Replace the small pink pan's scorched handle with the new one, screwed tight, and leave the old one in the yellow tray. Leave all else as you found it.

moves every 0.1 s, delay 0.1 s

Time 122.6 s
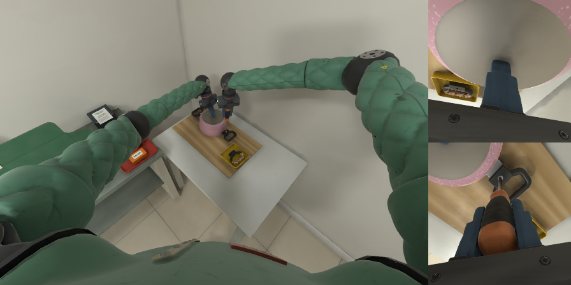C554 R521681426500600500599500512029e607568351 L503702445530590469571500570000e430620352 E505553

R501501499501556500500
R501501499501556500500e494506501
R501501499500556500500
R500501500500556500500e491507502
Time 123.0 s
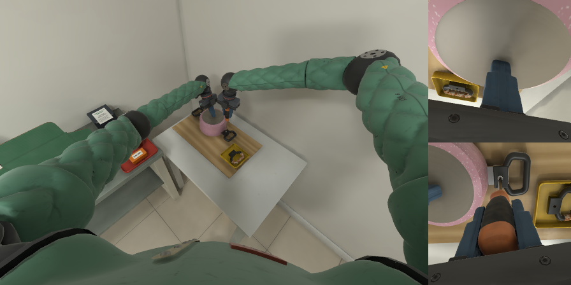C554 R522681426500600500582500443029e608568352 L503702445530590469571500570000e430620352 E505553

R500501499501556500500
R500501499501557500500e494507501
R501501499501555500500
R500501499501554500500e494507501
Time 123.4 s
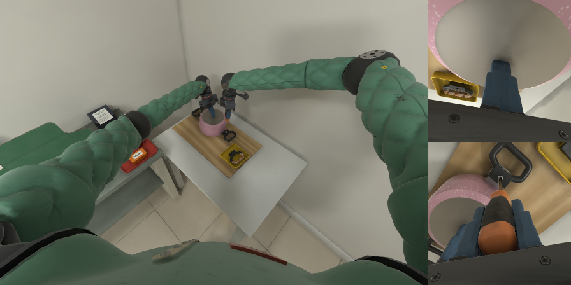C554 R522681426500600499502499400029e607568352 L503702445530590469572500570000e430620352 E505553

R500501499501554500500
R500501499501554500500e494506501
R500501498501553500500
R500501498501554500500e493505502
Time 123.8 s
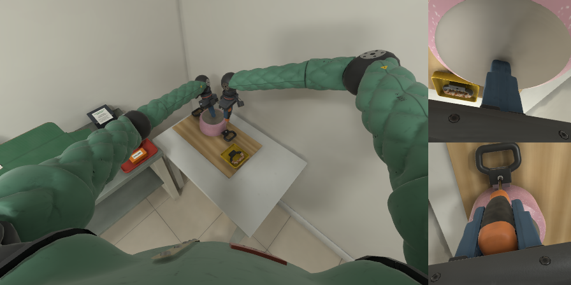C554 R522681426500600499430499429029e608568352 L503702445530590469571500570000e430620352 E505553

R500501499501554500500
R500501499501554500500e494507501
R500501499501554500500
R500501499501554500500e494507501
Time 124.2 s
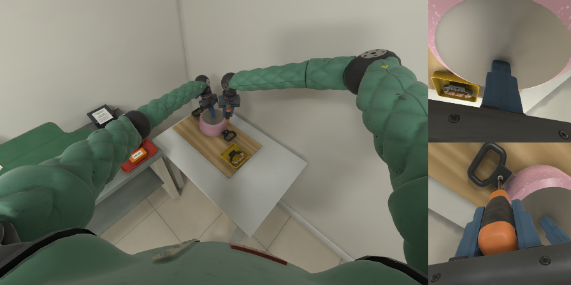C554 R522681426500600499400500491029e608568352 L503702445530590469571500570000e430620352 E505553

R500501499501553499500
R499501499501555499500e490506503
R500501500501556500500
R500501500501557500500e491507503
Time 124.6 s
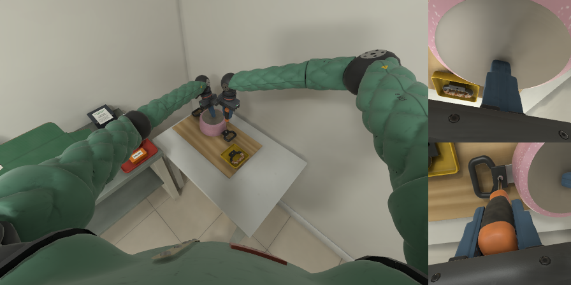C554 R522682426500600499431500573029e608568352 L503702445530590469572500570000e430620352 E505553

R500500500501552500500
R500497499501531499500
R500494499501504500500
R501494499501476500500e493502503
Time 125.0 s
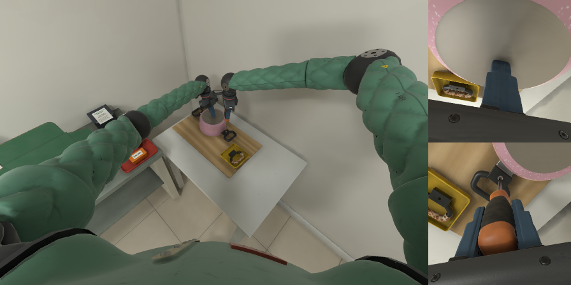C554 R522681426499600500493500600029e608568351 L503702445530590469571500570000e430620352 E505553

R501496499500455499500e492503502
R501498498500445499500e492506502
R500499498500445500500
R500498499500445500500e494508501
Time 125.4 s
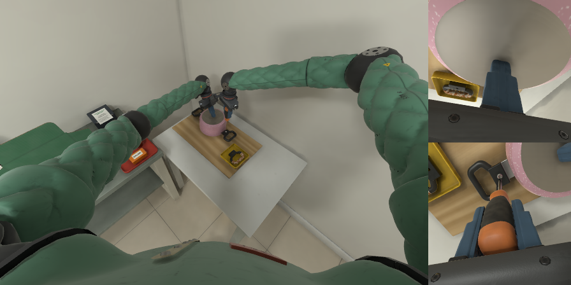C554 R522680425500600500442500581029e608567351 L503702445530590469571500570000e430620352 E505553

R501498499500447500500
R501498500500446500500e494506501
R501499499500447500500
R501498500500447500500e492506502
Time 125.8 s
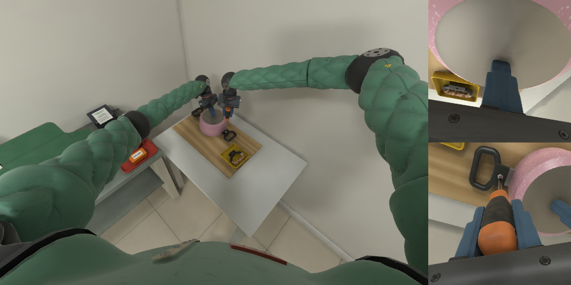C554 R522680425500600500401500513029e609567351 L503702445530590469571500570000e429620352 E505553

R501499500500448500500
R500498501500448500500e493507501
R500499499500447500500
R500498500501447500500e491506503
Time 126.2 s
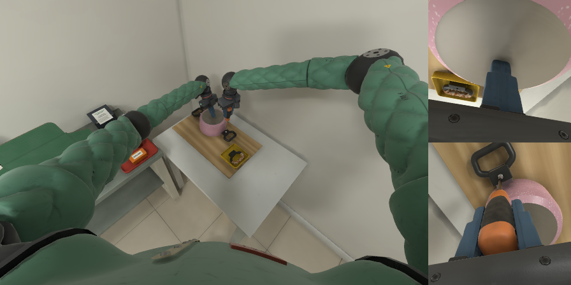C554 R522680426499600500415499447029e609568351 L503702445530590469571500570000e430620352 E505553

R500499500501447500500
R499498500500447500500e491507502
R499499499500445499500
R499498500501445500500e492507502
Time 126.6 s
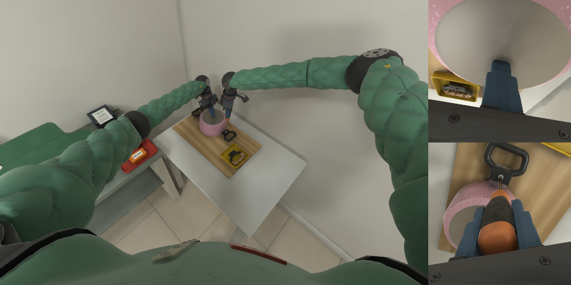C554 R522680426499600500480500402029e608568351 L503702445530590469571500570000e430620352 E505553

R499499500500444500500
R499498500500444500500e490507503
R499499499500443500500
R499498499501444500500e494507501
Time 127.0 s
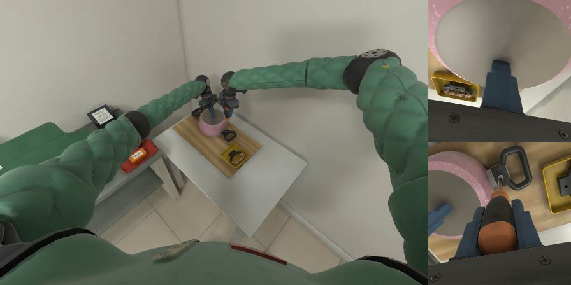C554 R522680426500600500567500425029e608568351 L503702445530590469571500570000e429620352 E505553

R499499498501445500500e491506503
R499498499500444500500
R499498499500444500500e493508501
R500499498500459500500
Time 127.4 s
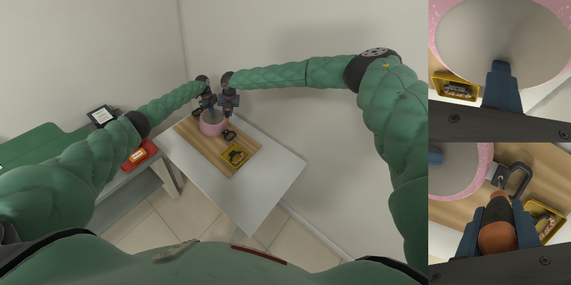C554 R521680426500600500600500500029e608568351 L503702445530590469571500570000e429620352 E505553

R500498499500481500500
R500499499
hold
hold
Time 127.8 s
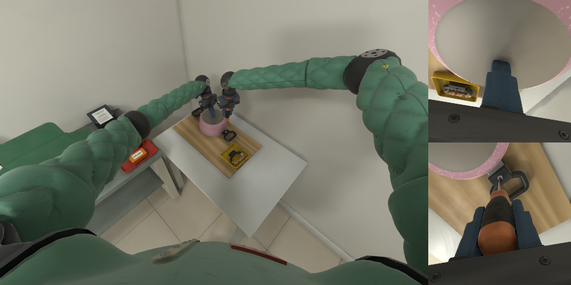C554 R521680426500600500593500537029e608568351 L503702445530590469571500570000e430620352 E505553

R500501499
R500504498
R500504498500514500500e491509502
R500502499500537500500e491507502
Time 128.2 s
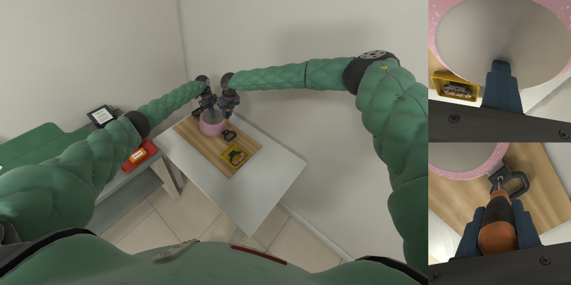C554 R521681426500600500594500534029e608569351 L503702445530590469571500570000e430620352 E505553

R501502499500551500500
R501501499500555500500e493509501
R501501499500556500500
R501501499500556500500e492507502
